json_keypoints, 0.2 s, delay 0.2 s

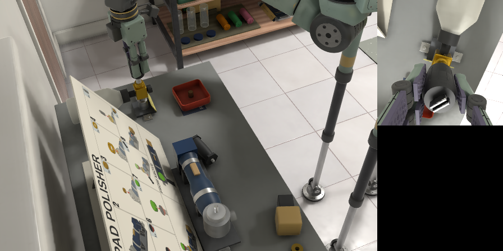R 749 14 160, -1 1 -100, 49 -87 -1, 33. Camera 668 914 884, -3 -68 -74, -99 12 -7
{"arm": {"points": [749.5, 13.2, 280.4, 735.9, 36.8, 160.6, 761.8, -9.2, 160.2]}}

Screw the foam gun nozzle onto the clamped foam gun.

{"arm": {"points": [750.2, 12.8, 275.4, 739.2, 32.2, 155.5, 760.5, -5.6, 155.3]}}
